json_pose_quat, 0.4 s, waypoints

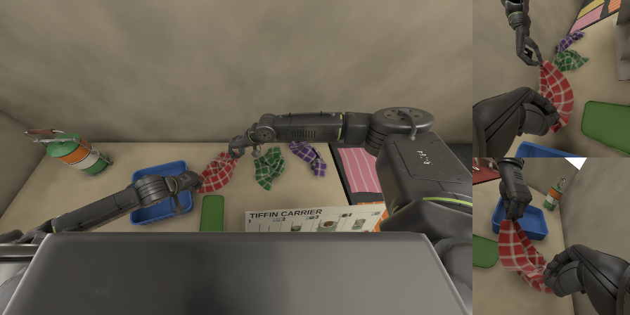R 446 -2 970, -15 0 -99, 38 92 -6, 0, tips 14 38 102, 20 47 104, 6 46 104, -8 36 47, -18 35 43. L 322 157 943, -1 0 -100, -79 61 1, 0, tips 15 -46 99, 20 -45 104, 4 -45 103, -9 -36 47, -18 -35 43. Base. Head 0 60. Camera 120 1 1529, 50 0 -87, 0 -100 0
{"right": {"position": [0.446, -0.002, 0.970], "rotation": [0.075, -0.197, -0.977, 0.013], "gripper": 0.000, "thumb": [0.014, 0.038, 0.102], "index": [0.020, 0.047, 0.104], "middle": [0.006, 0.046, 0.104], "ring": [-0.008, 0.036, 0.047], "little": [-0.018, 0.035, 0.043]}, "left": {"position": [0.322, 0.157, 0.943], "rotation": [0.003, 0.441, -0.897, -0.002], "gripper": 0.000, "thumb": [0.015, -0.046, 0.099], "index": [0.020, -0.045, 0.104], "middle": [0.004, -0.045, 0.103], "ring": [-0.009, -0.036, 0.047], "little": [-0.018, -0.035, 0.043]}, "base": [0.000, 0.000, 0.000], "head": [0.000, 1.046]}

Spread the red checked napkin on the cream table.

{"right": {"position": [0.452, -0.009, 1.005], "rotation": [0.047, -0.234, -0.971, 0.011], "thumb": [0.015, 0.053, 0.094], "index": [0.018, 0.039, 0.100], "middle": [0.005, 0.039, 0.100], "ring": [-0.009, 0.036, 0.047], "little": [-0.018, 0.035, 0.042]}, "left": {"position": [0.345, 0.155, 0.989], "rotation": [0.003, 0.431, -0.902, -0.002], "thumb": [0.019, -0.072, 0.079], "index": [0.016, -0.027, 0.095], "middle": [0.004, -0.028, 0.093]}, "head": [0.002, 1.046]}
